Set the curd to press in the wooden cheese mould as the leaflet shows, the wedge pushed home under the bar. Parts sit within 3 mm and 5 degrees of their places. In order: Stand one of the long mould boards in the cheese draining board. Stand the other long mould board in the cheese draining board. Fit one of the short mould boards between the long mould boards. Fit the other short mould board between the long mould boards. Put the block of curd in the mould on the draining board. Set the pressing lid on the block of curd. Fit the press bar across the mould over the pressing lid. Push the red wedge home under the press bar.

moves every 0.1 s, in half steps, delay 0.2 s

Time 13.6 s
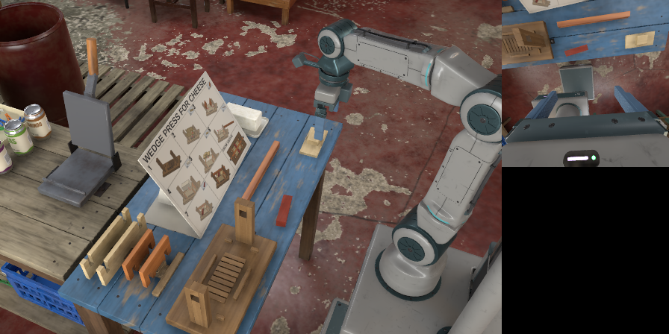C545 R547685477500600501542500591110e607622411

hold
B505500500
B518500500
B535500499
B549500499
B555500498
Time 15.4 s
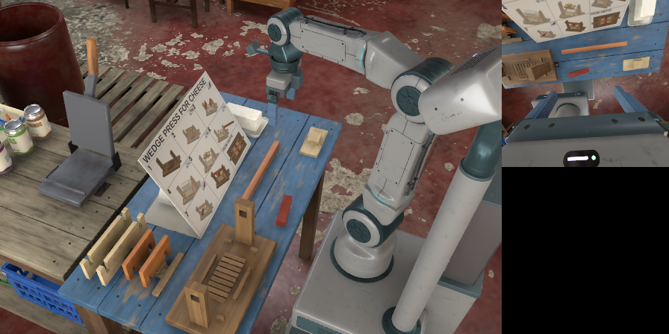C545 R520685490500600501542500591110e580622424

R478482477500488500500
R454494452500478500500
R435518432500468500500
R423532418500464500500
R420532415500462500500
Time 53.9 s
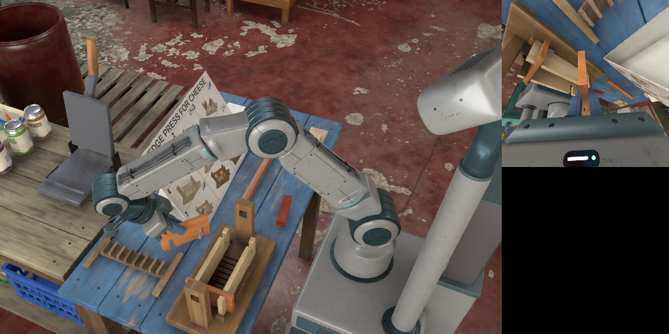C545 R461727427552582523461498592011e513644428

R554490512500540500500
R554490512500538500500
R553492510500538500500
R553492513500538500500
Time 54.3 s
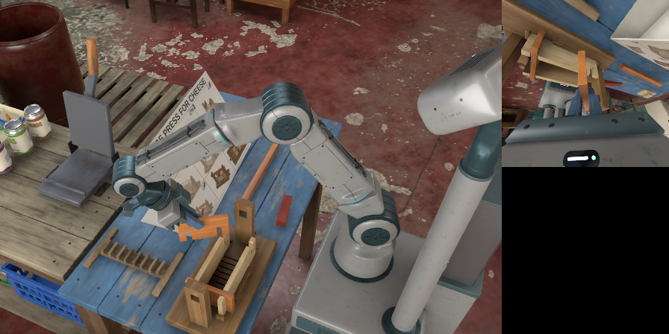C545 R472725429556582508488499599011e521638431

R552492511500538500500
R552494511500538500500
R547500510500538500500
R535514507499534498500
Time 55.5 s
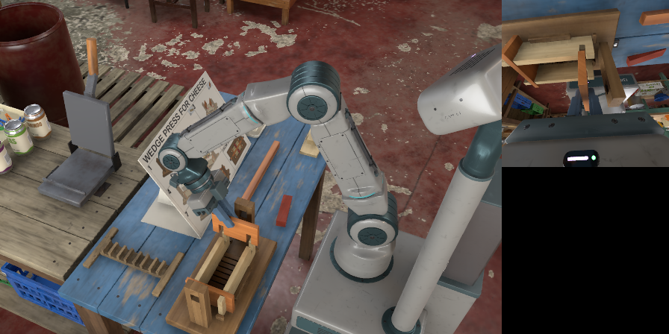C545 R489730433552582478540499592011e532632435

R500526503
R500538503
R501540502501500502500
R500540500
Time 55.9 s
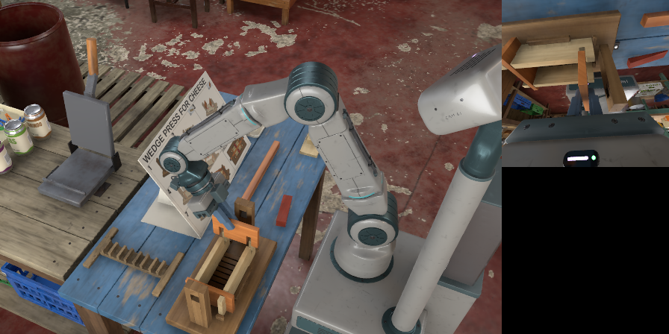C545 R489734433553582478540499592011e529633436

R500534500
R500524500
R500518500
R500518500
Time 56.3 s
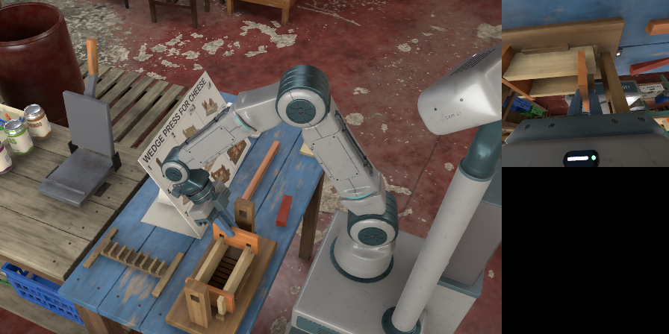C545 R489741433552583479540499592011e527635436

R500524500
R500530500
R500532500
R500528500
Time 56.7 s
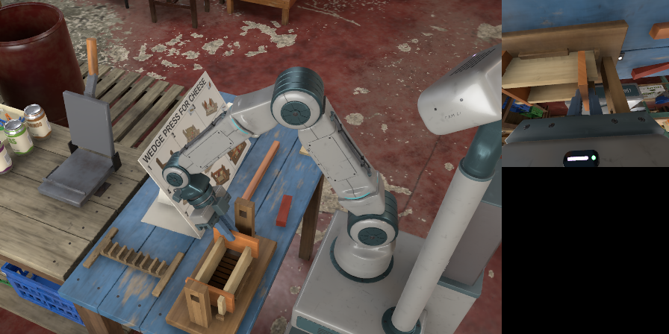C545 R490745433552583479540499592011e524636437

R500522500
R500514500
hold
hold
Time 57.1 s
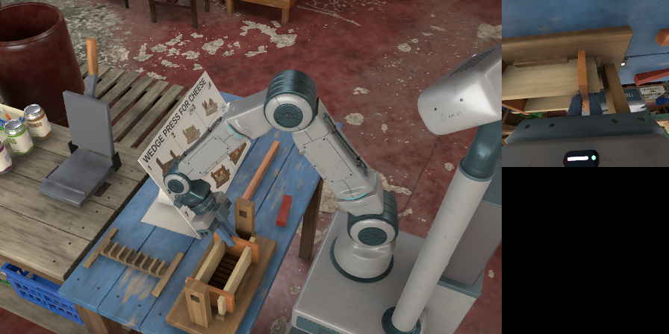C545 R490750433552583479540499592011e521638437

R501502502500500500515
hold
R500500500
hold
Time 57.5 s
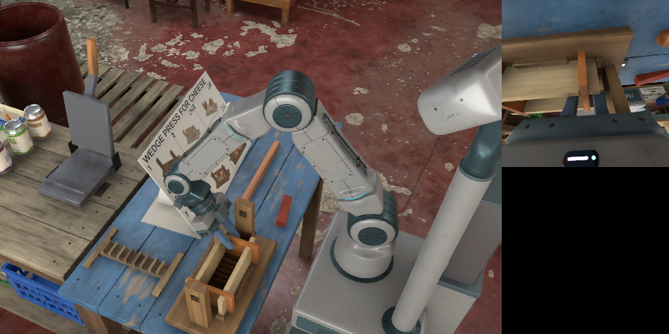C545 R490751433552583479540499592026e521639437

R500488500
R500472500
R500450500
R500432500
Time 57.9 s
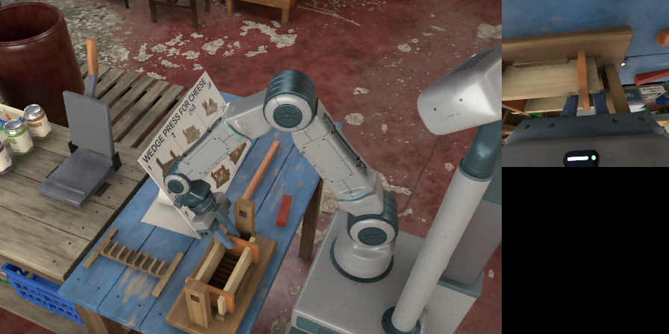C545 R490749433552583479540499592026e521638437

R500412500
R500396500
R501388507
R504388520501500502500
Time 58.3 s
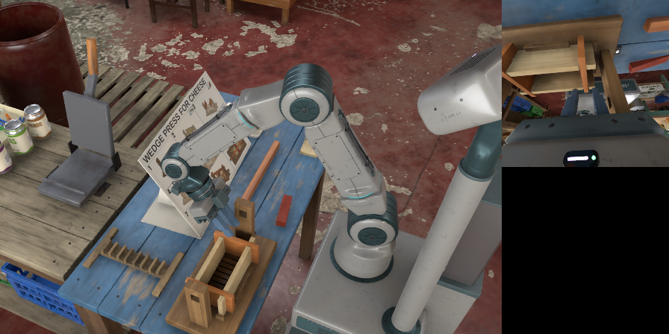C545 R490735433552583479540499592026e528634436

R509402545503500503500
R515424574504500507500
R519454597503500510500
R521480611505500512500
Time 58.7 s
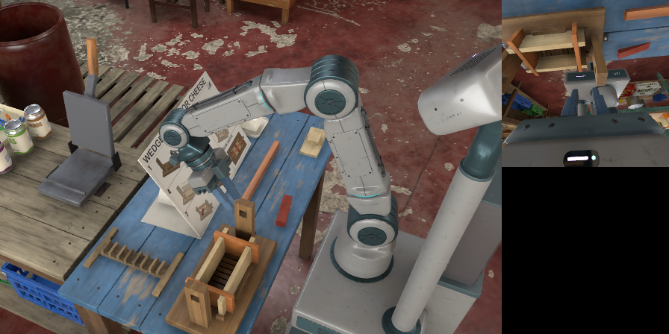C545 R491713439550584480540499592026e540628435

R522498615505500512500
R520508617506500510500
R522510615506500513540
R520512617506500513540
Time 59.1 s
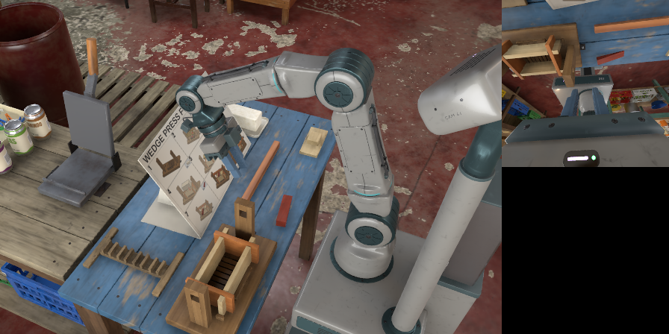C545 R495710461543589482540499592026e546626438

R517510616506500513540
R513512617508500512515
R509512618508500512500
R507512620507500515500
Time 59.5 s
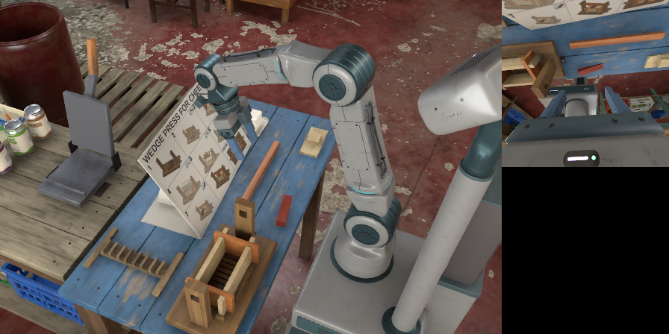C545 R499712485535593485540499592079e546627443

R504512620507502515500
R502510619507502515500
R496510619506500513500
R492512620506500513500
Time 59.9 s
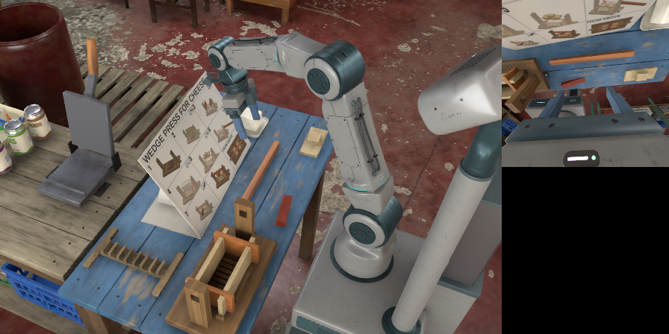C545 R500714509526596489541499591079e543630451

R487512618506500513500
R486510619507500515500
R483510619507500515500
R480512619507502515500
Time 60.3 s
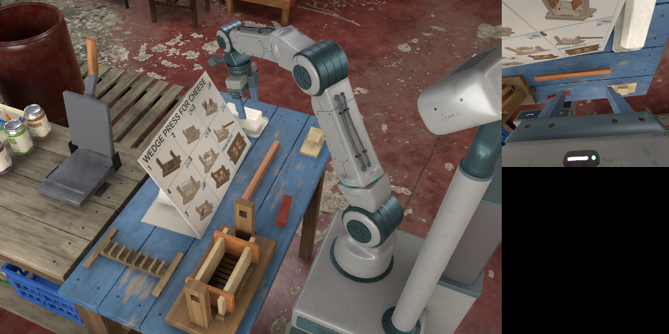C545 R499716535516598493541499591079e537638467

R477516619506502513500
R479520617506500513500
R481536611508500512500
R482558599508500512500
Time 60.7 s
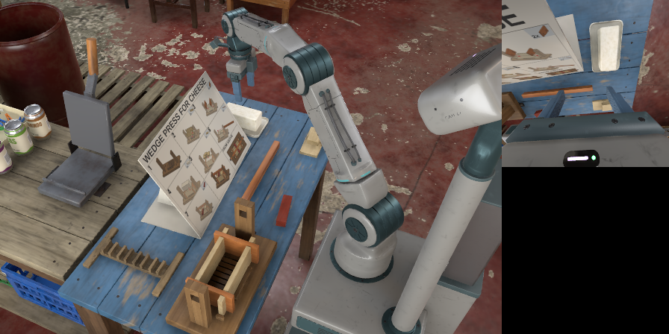C545 R496719556509600497542499591079e534647479

R484582577505502509500
R488600554504500507500
R492604528
R496596511
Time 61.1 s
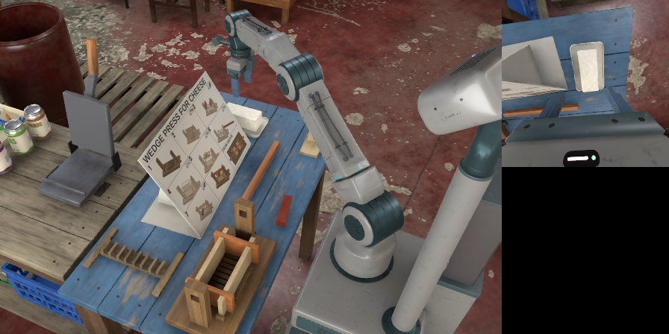C545 R493731575502600500542499591079e531663494

R497576500
R499550498
R499528498
hold
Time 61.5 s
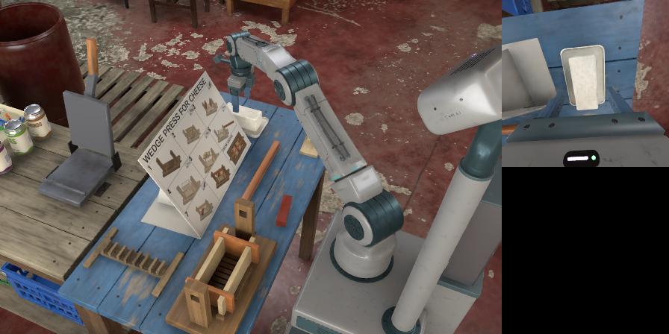C545 R492749577501600501541499591079e530671499

hold
hold
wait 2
R502514499
R502526499
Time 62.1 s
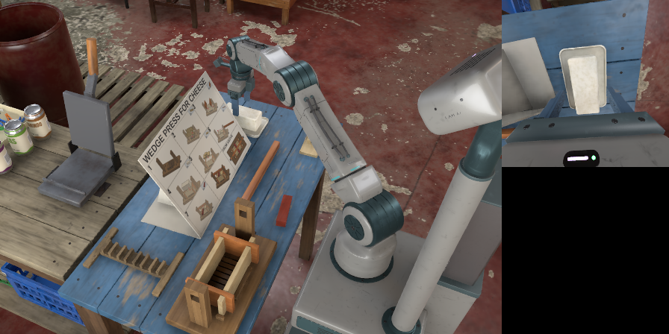C545 R492751577501600501541499591079e530671499

R502530499
R500520500
R500510500
hold
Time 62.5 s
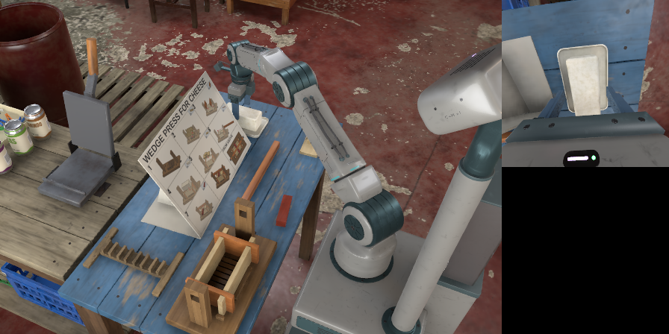C545 R492756577501600501541499591079e529672500

hold
R500500500500500500471
hold
hold
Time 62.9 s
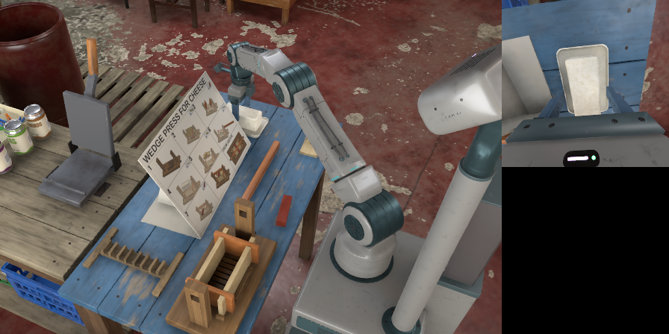C545 R492757577501600501541499591068e529673500

R500500500500500500492
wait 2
R500484500
R500466500
R500442500
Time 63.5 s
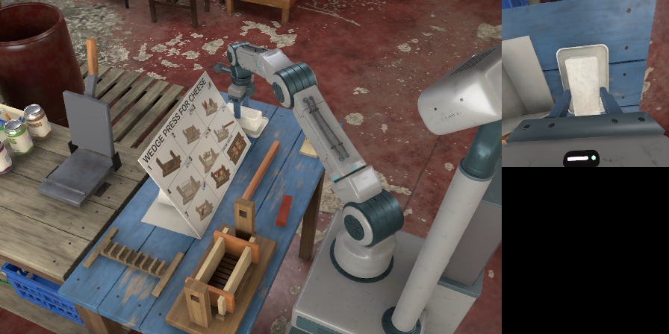C545 R492757577501600501541499591055e529673500

R500426500
R500410500
R500402500
R500410500
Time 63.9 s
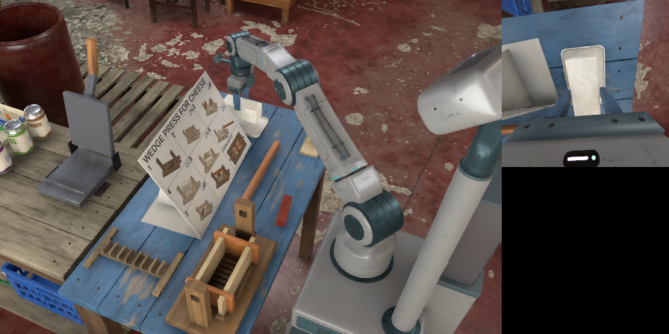C545 R492743577501600501541499591055e531669498

R500426500
R500450500
R500468500
R500484500
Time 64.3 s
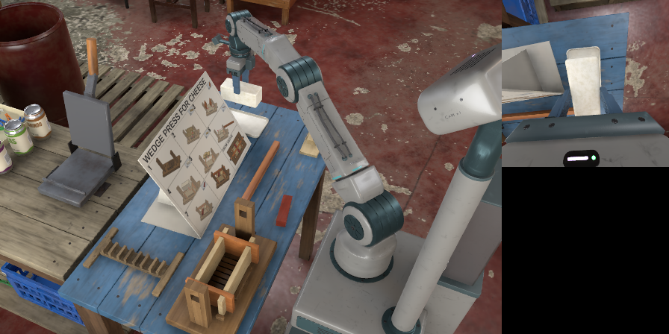C545 R492728577501600501541498591055e532667498

hold
hold
hold
B497500495
B488500482
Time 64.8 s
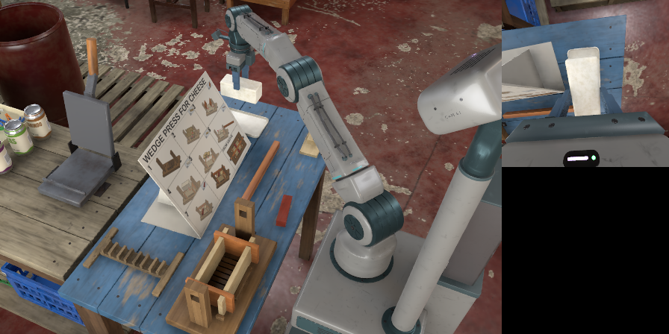C545 R492727577501600501541499591055e532667498

R504496499 B476501463
B466502444
R510494502 B459502434
B458503435
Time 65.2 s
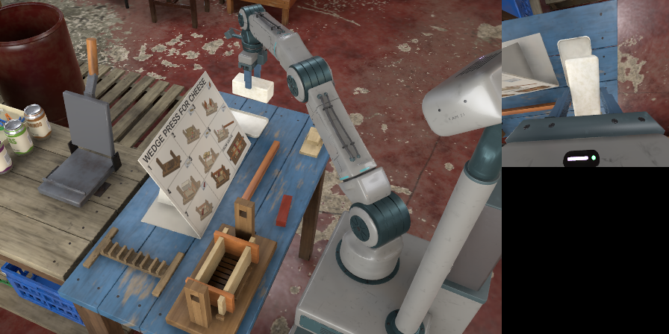C545 R513727581501600501549498587055e546667499

B462502442
B471501455
R496498498 B483501476
R493498498500500500500
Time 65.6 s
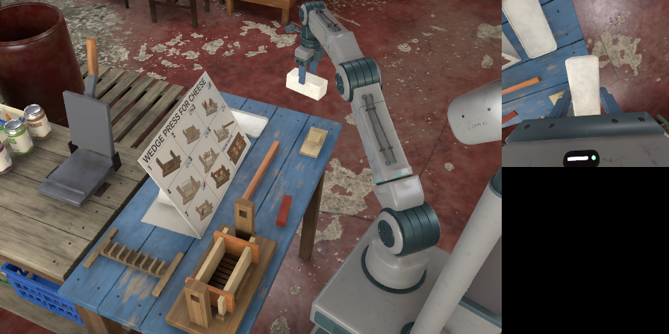C545 R552726584501600501562499578055e568667498

R493498498
hold
hold
hold
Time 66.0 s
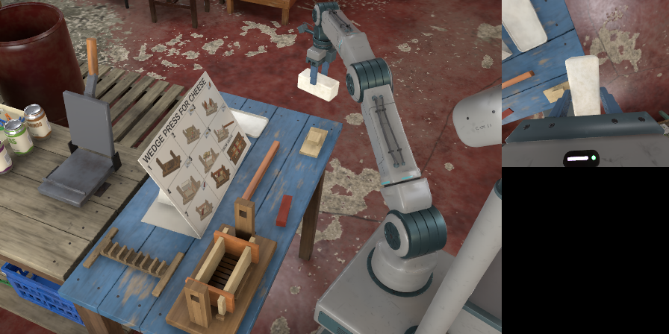C545 R557727584501600501564499577055e575667496

hold
hold
R497480487500506500500 B500500500
R493466470500514500500
R481462435500518500500
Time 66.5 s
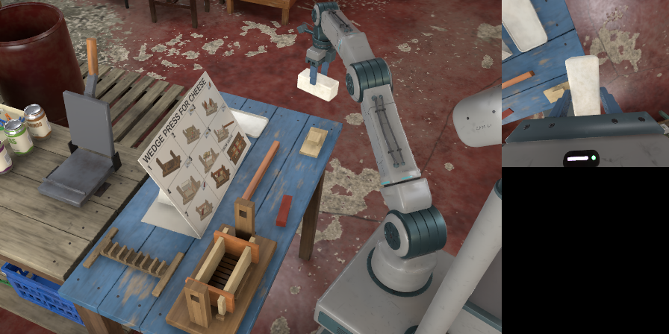C545 R557727584501600501564499577055e575667496

R473474403500520500500
R468480385500522500500
R467480381500522500500
R468480382497522500500
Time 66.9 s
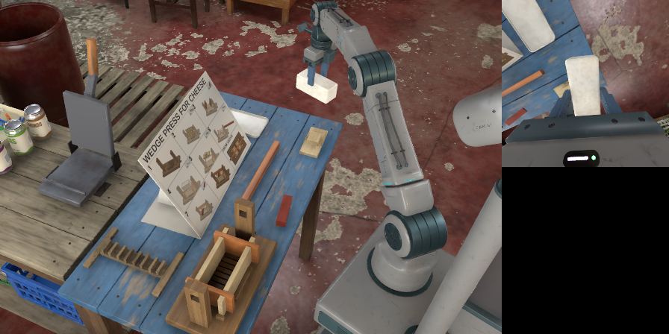C545 R554722573501600501572499569055e573654486

R467482384497522500500
R467480384499522498500
R467480384500522500500
R467480384500522500500
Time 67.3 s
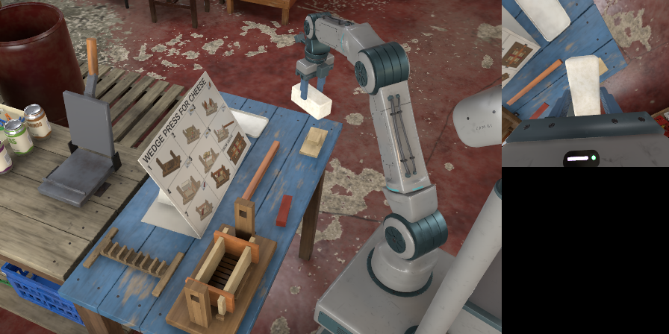C545 R547718549500600501582499557055e572638466

R465482385498522501500
R464482386497522500500
R462480388499520498500
R460480387500520500500
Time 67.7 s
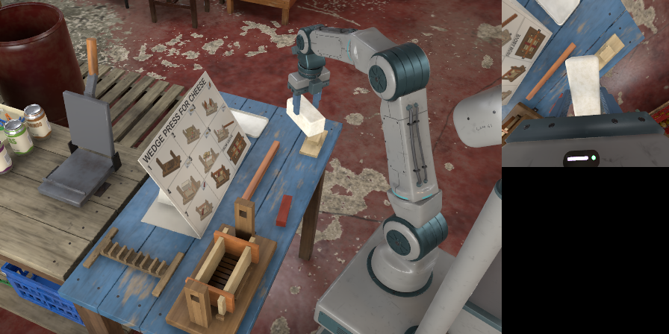C545 R541715526500600501590499543055e575629448

R455482388500518500500
R457482390498518501500
R454482390497518500500
R453480393500518500500
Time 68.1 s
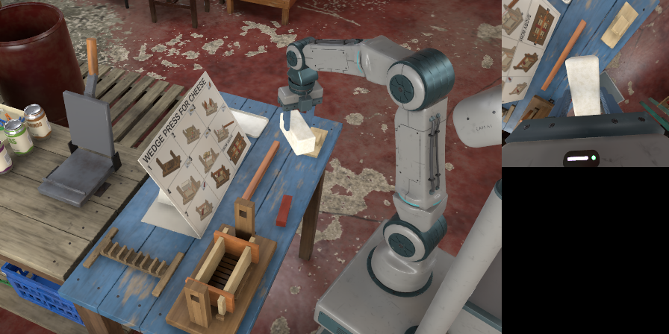C545 R532712504500600501595499530055e581624435

R449482394500518500500
R448482395500516500500
R446482393500516500500
R445482395500516500500
